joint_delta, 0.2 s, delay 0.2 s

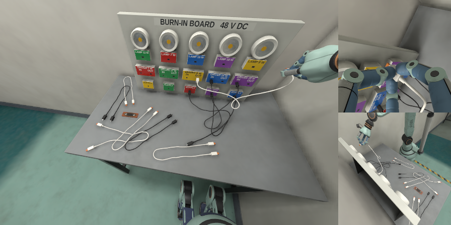R joints 26 -14 107 34 32 143, 506 -152 1085, 74 -9 -66, -66 9 -75, 6, tips 0 -7 141, 12 4 144, -13 3 144. Torso joints 87. Base. Head 10 54. Camera 74 222 1323, 58 10 -80, 17 -99 0

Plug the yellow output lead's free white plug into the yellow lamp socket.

R504503495501500496494t500504498i482495491m521497488 B500500500
